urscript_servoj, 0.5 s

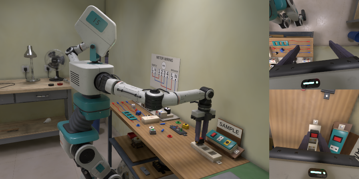R joints 72 77 -68 69 -95 93 -90, 428 -603 66, 0 0 -100, 99 -15 0, 34. L joints 168 73 -130 112 123 -115 40, 302 375 315, 0 0 -100, 0 100 0, 128. Torso joints 310. Base. Camera -460 -1250 605, 54 80 -26, 83 -55 3
servoj([1.2566, 1.3439, -1.1923, 1.2126, -1.6624, 1.6175, -1.5685]) # right
rq_move(188) # right
servoj([2.9249, 1.2689, -2.2626, 1.9621, 2.1467, -2.0086, 0.6906]) # left
rq_move(0) # left
set_torso([0.310])
set_base([0.000, 0.000, 0.0000])

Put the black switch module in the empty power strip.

servoj([1.2488, 1.3427, -1.1943, 1.2140, -1.6609, 1.6081, -1.5658]) # right
rq_move(254) # right
servoj([2.9236, 1.2684, -2.2613, 1.9657, 2.1454, -2.0095, 0.6943]) # left
set_base([0.000, 0.000, -0.0001])
